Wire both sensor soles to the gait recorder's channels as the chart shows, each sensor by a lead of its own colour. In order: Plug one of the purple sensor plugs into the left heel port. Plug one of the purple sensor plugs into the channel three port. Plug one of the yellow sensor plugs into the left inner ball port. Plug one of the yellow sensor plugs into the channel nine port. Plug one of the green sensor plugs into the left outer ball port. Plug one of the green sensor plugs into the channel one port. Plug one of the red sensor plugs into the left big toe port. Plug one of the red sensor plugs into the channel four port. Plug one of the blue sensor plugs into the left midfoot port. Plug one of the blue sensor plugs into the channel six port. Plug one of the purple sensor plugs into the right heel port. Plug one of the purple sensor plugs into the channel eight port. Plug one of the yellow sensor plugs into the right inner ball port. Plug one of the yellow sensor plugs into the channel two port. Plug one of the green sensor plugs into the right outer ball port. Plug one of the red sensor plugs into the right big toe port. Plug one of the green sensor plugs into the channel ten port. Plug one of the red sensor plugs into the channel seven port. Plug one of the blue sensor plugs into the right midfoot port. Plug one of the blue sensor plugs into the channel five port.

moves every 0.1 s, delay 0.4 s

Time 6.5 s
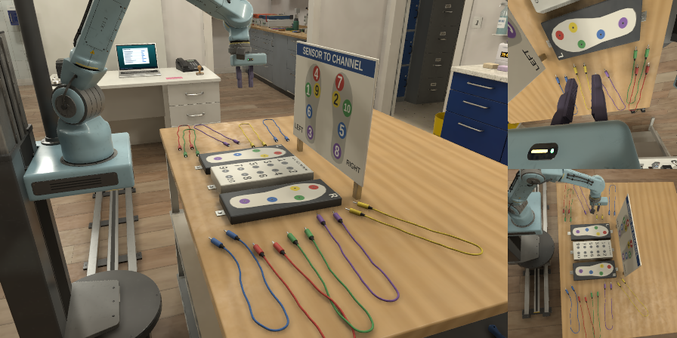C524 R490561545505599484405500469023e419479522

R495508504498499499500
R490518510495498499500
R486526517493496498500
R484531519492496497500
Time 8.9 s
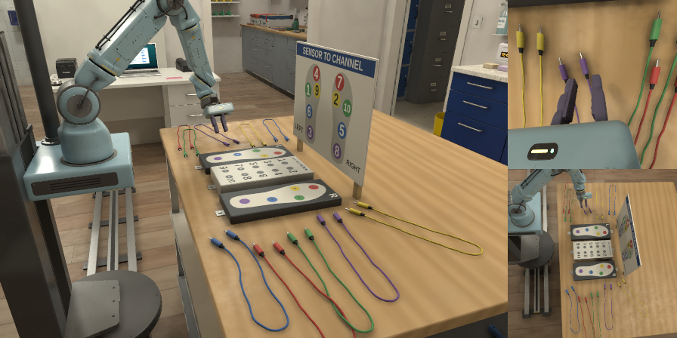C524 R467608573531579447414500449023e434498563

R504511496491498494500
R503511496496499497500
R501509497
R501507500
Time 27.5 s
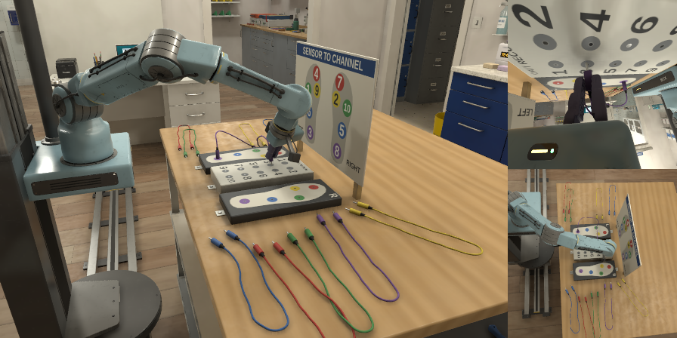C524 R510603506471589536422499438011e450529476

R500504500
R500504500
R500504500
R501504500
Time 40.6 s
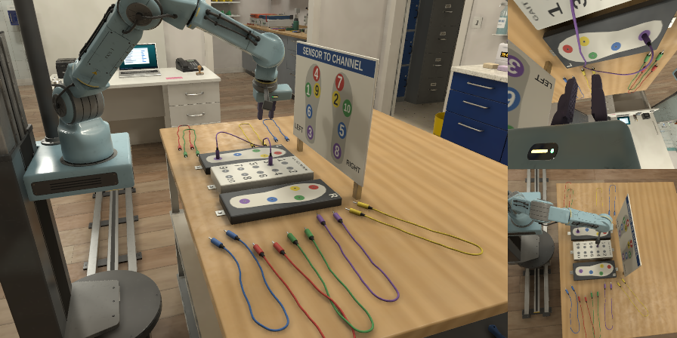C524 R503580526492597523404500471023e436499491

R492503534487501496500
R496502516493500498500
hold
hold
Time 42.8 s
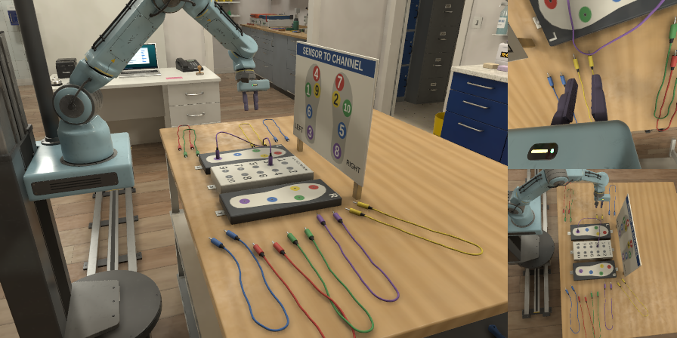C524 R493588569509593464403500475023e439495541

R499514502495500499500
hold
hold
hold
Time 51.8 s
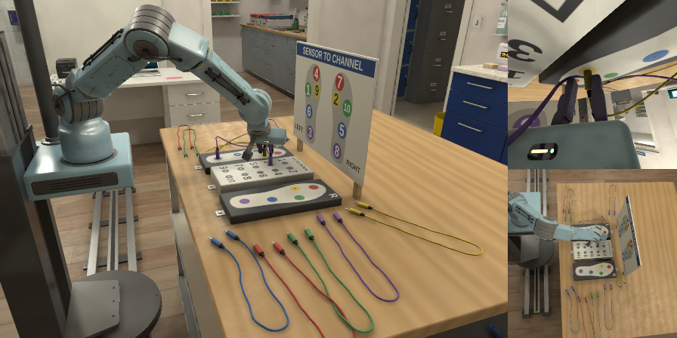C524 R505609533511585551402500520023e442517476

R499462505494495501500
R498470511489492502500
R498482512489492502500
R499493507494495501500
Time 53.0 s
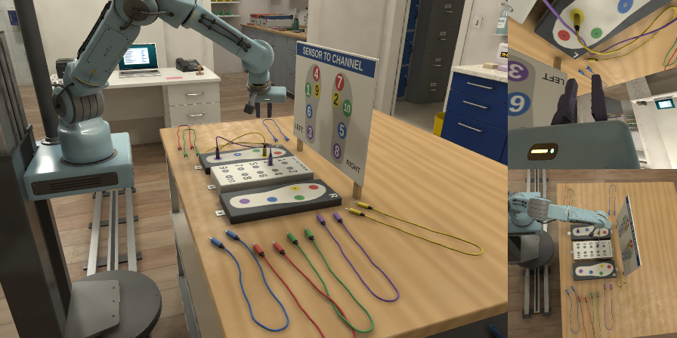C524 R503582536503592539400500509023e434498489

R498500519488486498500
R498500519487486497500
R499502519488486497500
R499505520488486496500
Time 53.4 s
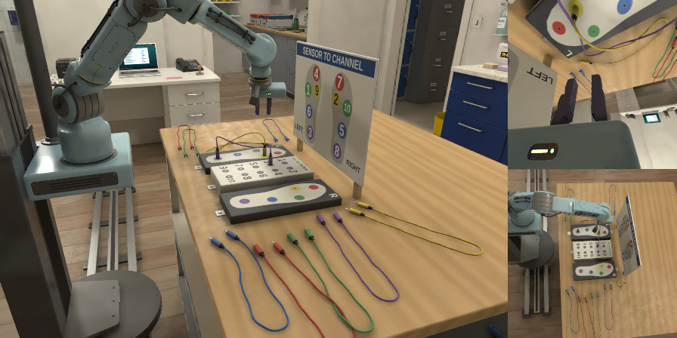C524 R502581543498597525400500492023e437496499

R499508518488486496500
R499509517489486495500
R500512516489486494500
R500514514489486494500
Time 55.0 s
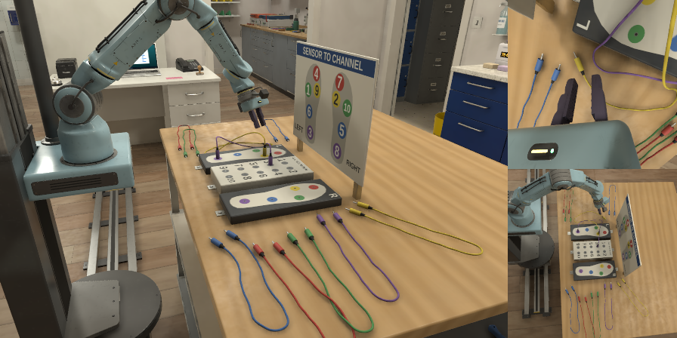C524 R502602567538588472441500420023e443499540

hold
hold
R504504498497500494500
R509508497494501488500
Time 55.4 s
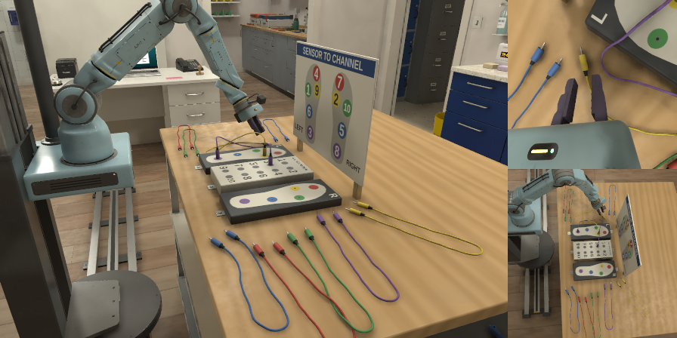C524 R503607569552581473453500412023e444501547

R511511498492501486500
R511510498492501485500e508519522
R509509498492501485500e507520522
R508510498493501486500e505521524
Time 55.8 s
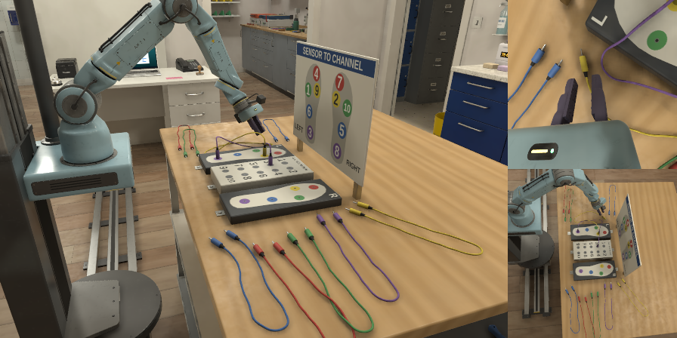C524 R504608569554579471453500412023e444502549

R507511498495500491500
R505511498497500496500
R502509498499500498500
R500507501
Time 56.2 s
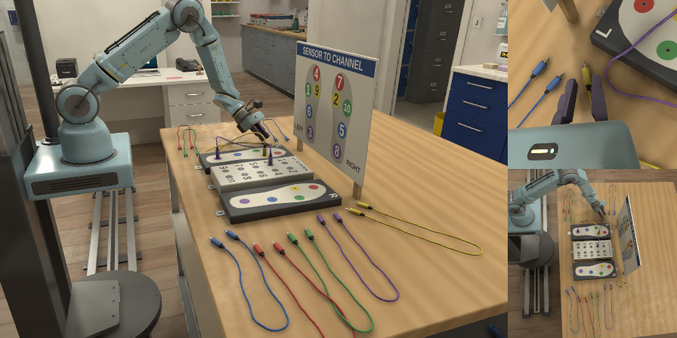C524 R508612568569562462452500412023e447509559

R500504500
hold
R500503500500500501477
hold
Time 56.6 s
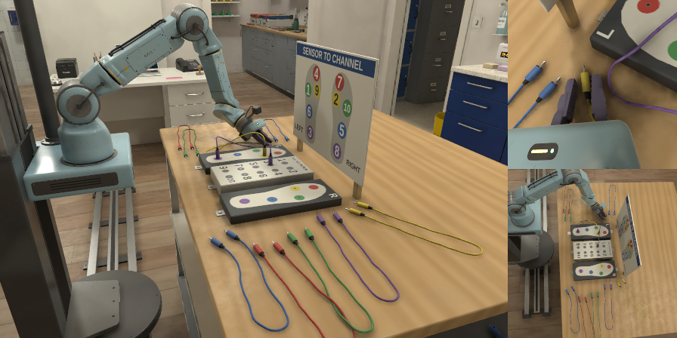C524 R510617567574553459451500413023e449516564

hold
hold
hold
hold
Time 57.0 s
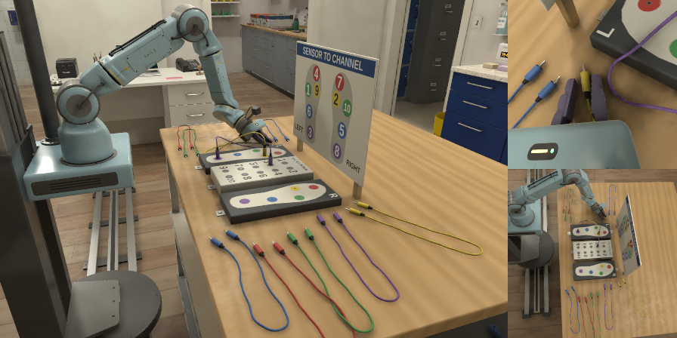C524 R510617567575552459451500413023e449516565

hold
hold
R499492499502501504500
R498480497504502507500
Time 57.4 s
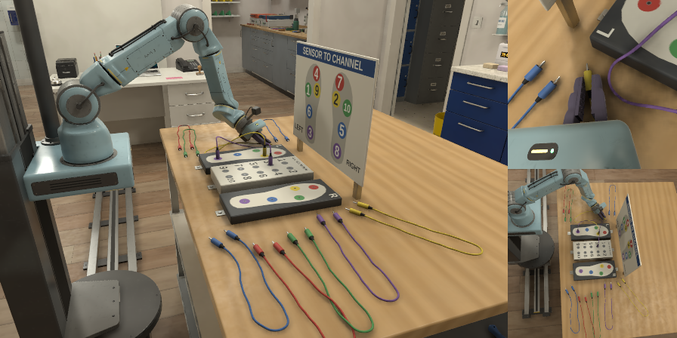C524 R510617567575552459451500413011e449516565

R497467493506504510500
R495461491508505514500
R494457489510506516500e481461459
R493455487511506515500e480465458
R492457485511506515500e480470460
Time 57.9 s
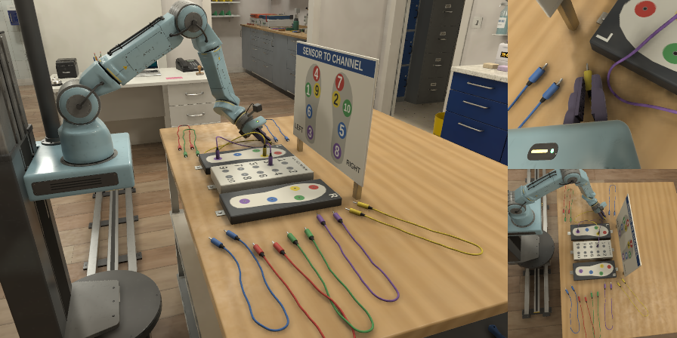C524 R510613567571557459450500413011e447511562

R490458482511506516500
R488465474511506515500
R486473467512506515500
R483483460513506515500
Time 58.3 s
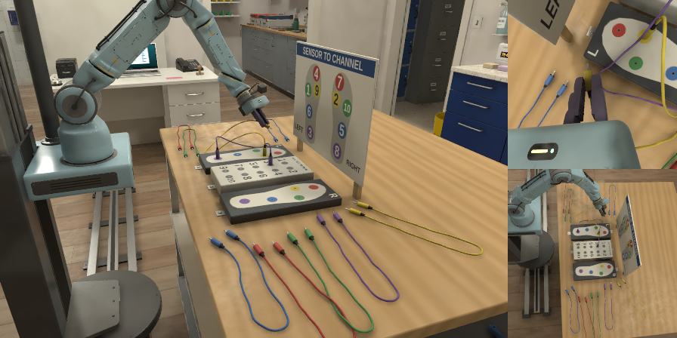C524 R508598563556573462444500417011e439496546

R482493457513506515500
R481499456512506514500
R481500456513506514500
R480500456513506514500
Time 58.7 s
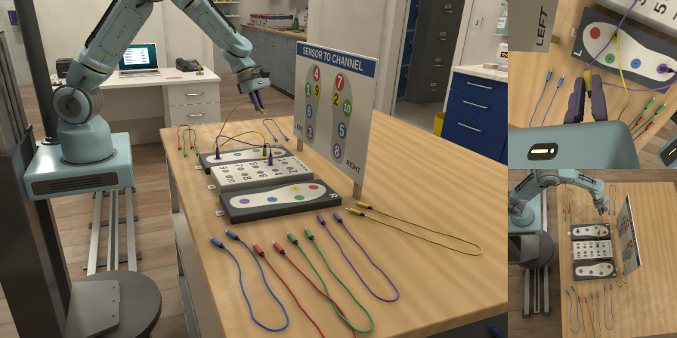C524 R503581553536589471437500422011e431486529

R481501456513506513500
R481501456514507513500
R481501456515507513500
R482502457515506512500
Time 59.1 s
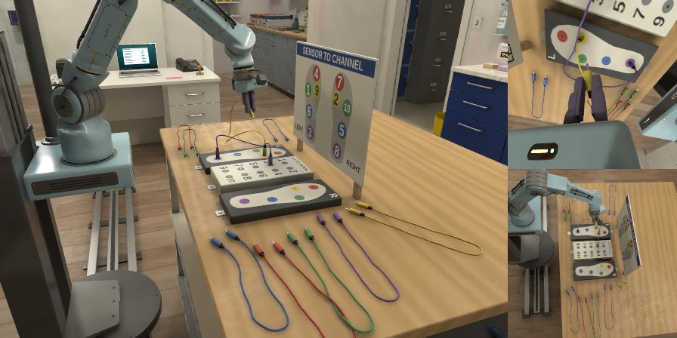C524 R494578533511599489430500429011e426484511

R482504458514505512500e493516459
R483514462514506512500
R486526469515506511500
R491533481514504510500
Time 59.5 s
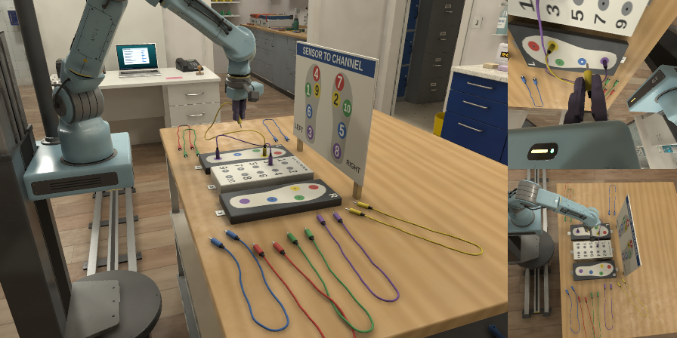C524 R486578514492599510423500436011e422486494

R495535492512503509500
R498531498507502506500
R499525500504500502500
R500513501
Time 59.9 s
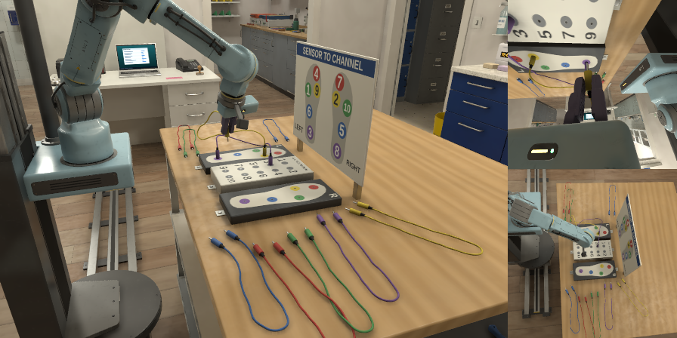C524 R479584498478592532418500443011e421495477

R500504500500500500500
hold
hold
hold
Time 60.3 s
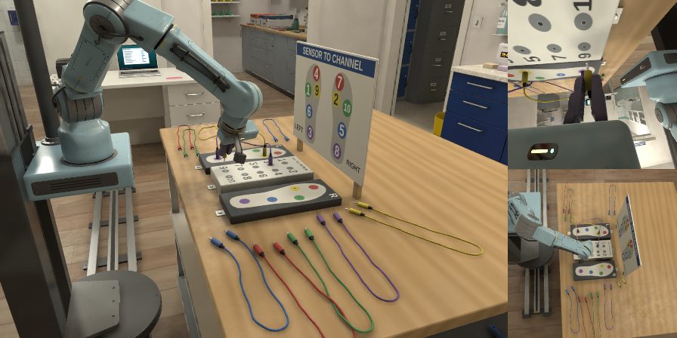C524 R477598496471585544417500445011e427507468

hold
R501506500
R501511499
R501511499
R500508500
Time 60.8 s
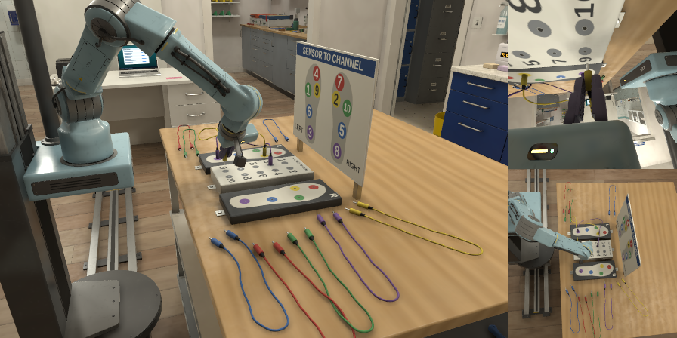C524 R477599496471585544417500445011e427507468

R500507500
R500508500
R500509500
R500510500
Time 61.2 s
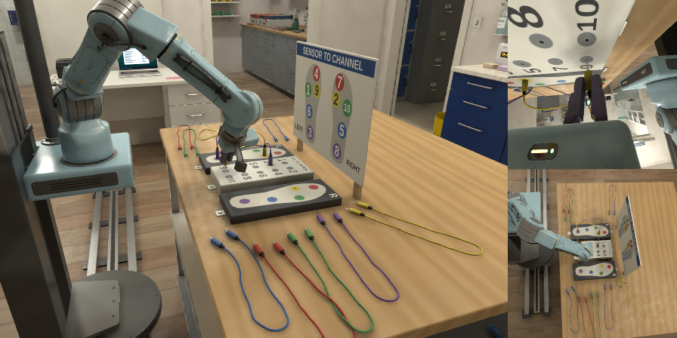C524 R478602496471585544417500445011e428510467

R500511500
R500511500
R500510500
R500507500
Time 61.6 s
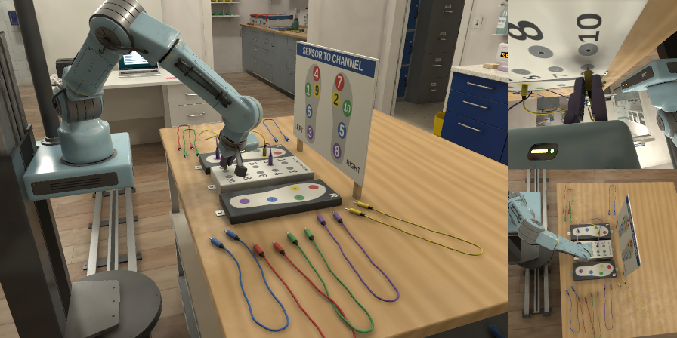C524 R478605496471585544417500445011e429512466

R500503500
R500500500
R500499500
hold
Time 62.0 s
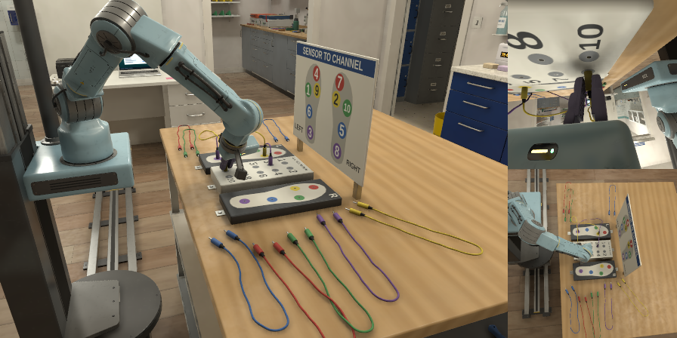C524 R478607496471584545417500445011e430513465

hold
R500499500500500500512
hold
hold
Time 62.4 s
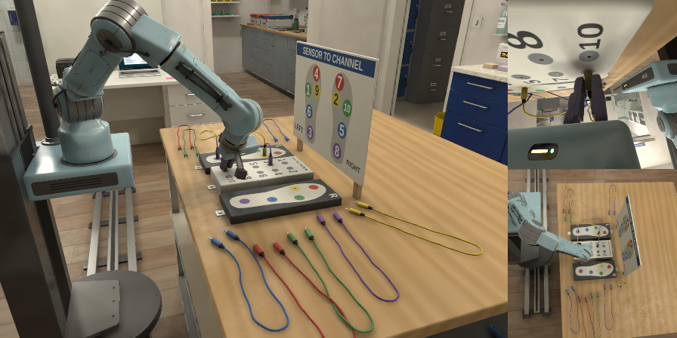C524 R478607496471585544417500445011e430513466

hold
R500495499
R499487497
R498477496
R499467497
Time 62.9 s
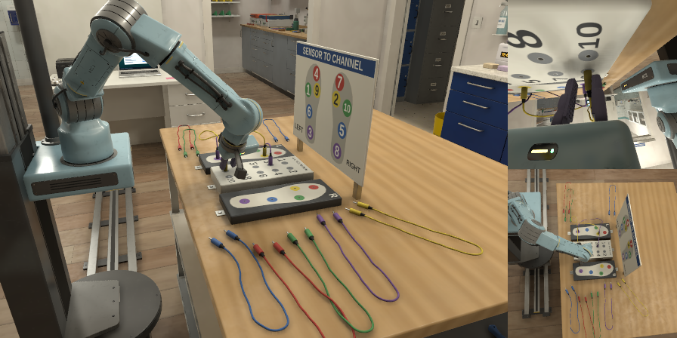C524 R478607496471585544417500445023e430512466

R499459500499500500500
R498455504498501499500
R493461513495502497500
R487473526490503494500
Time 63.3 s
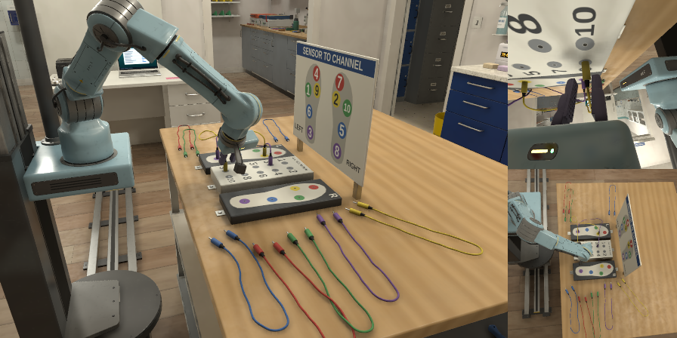C524 R477601495471585544417500445023e428509467

R483486536486505492500
R481495539485505491500
R485499529489504493500
R493500514495502497500
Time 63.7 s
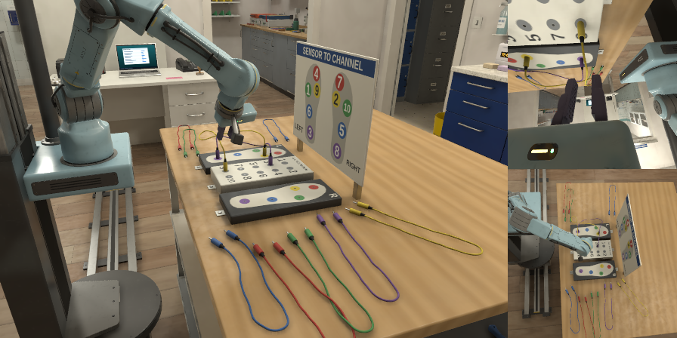C524 R476583497474587541416500446023e420497473

hold
R500500499
hold
R497500506498501499500
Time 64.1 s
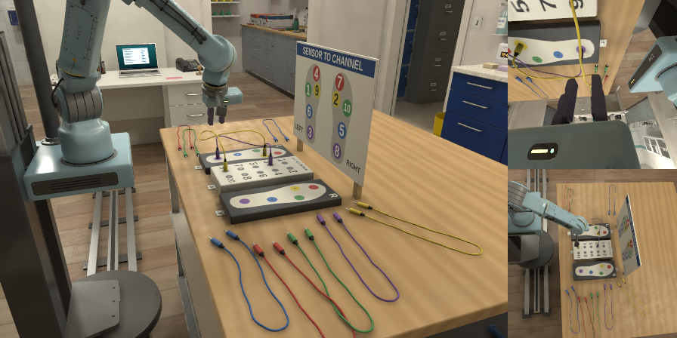C524 R468580512487596524412500452023e411482490

R492501516493502497500
R486500528489503494500
R482500536486504493500
R481500538485505493500
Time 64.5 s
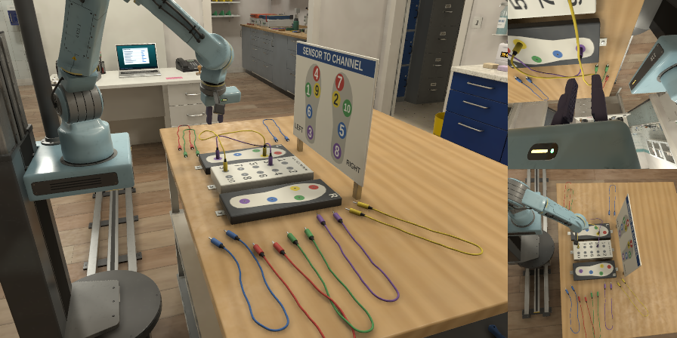C524 R468580512487596523412500452023e410481491

R481501538485505493500
R481503536485505493500
R483509533486505494500
R484514530486504495500
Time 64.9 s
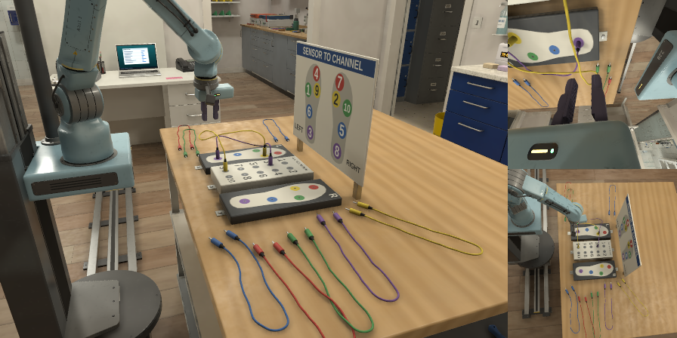C524 R462580523495599509410500456023e406475504

R486520526486504495500
R488526522486505495500
R489532520486505495500e540519528
R490535517485505495500e545525532
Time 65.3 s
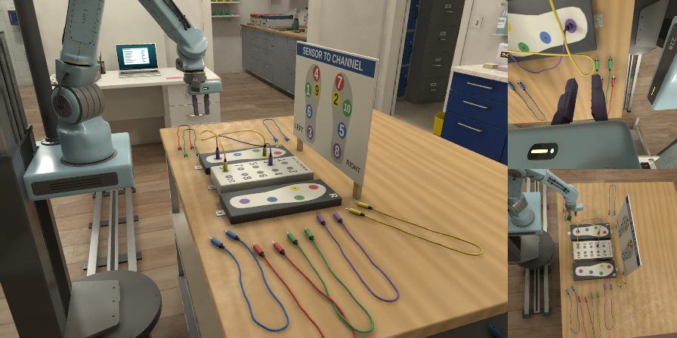C524 R454582539505599487407500463023e402471521

R491536515485505495500
R493532513487504496500
R494524509490503497500
R496513505494502498500
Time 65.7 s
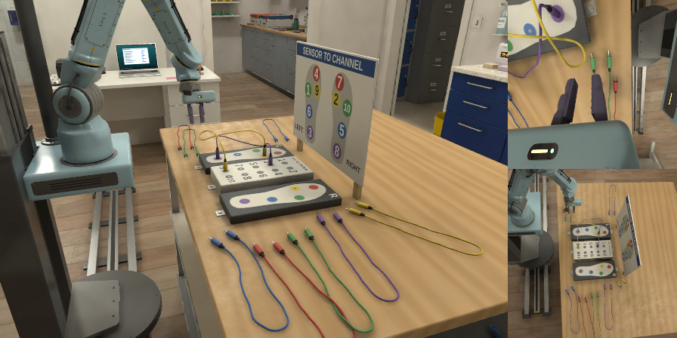C524 R449593549511593466405500469023e415476533

hold
hold
hold
R502505496494500499500
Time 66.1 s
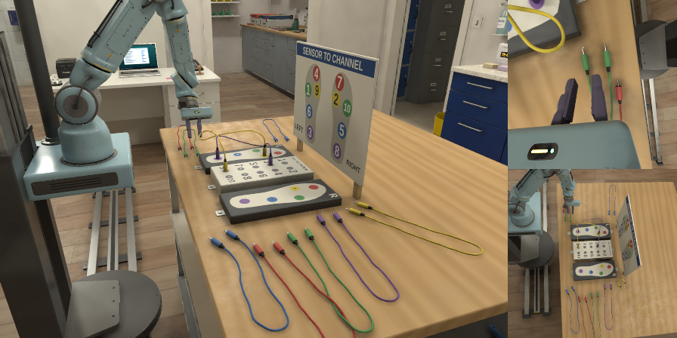C524 R446606554513584448403500475023e430489550

R505509491488500497500
R506511490485500496500
R504510490485500496500
R504510491485501496500
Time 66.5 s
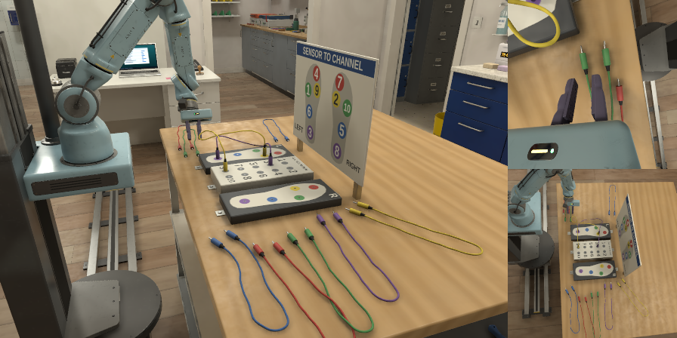C524 R445607554514583446403500476023e430490551

R504511492486501497500
R502511494491500498500
R501511495496500499500
R501509497
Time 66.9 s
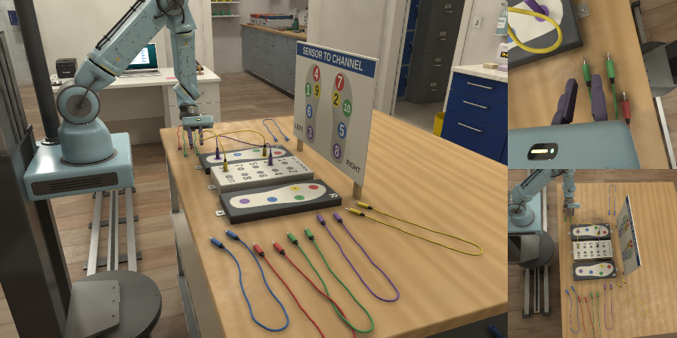C524 R447611550517570431403500476023e435498561

R501507499
hold
R500503500500499500490
R500503500500499500490
